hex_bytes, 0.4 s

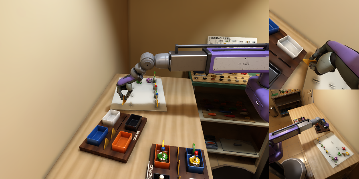R -51 494 867, 0 100 0, -97 0 24, 0, tips 15 41 122, 24 57 121, 6 55 123, -8 30 74, -17 32 67. Base. Camera 599, 0 46 89, 100 -1 0

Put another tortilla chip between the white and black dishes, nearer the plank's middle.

C877898977FF7EF8B1FFF8008008008008008008008008008028027E18037FD7EF800800800
